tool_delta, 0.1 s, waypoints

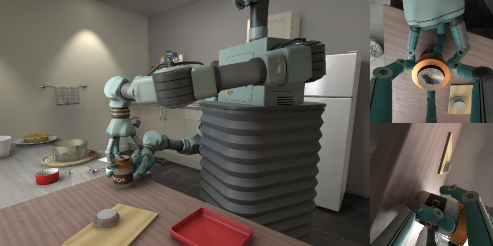R -181 313 731, -17 34 -92, -39 -88 -26, 75, tips 0 28 99, 23 13 147, -71 41 147. L -212 247 731, 0 100 0, 100 0 9, 64, tips 0 39 146, 35 -20 146, -35 -21 146. Base. Camera 341, 0 16 99, 100 0 0

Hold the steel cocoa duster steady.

R499500499499499500490t500500502i492495501m506496501 L500499499501500500484t500472490i465520483m535522483 B501500500
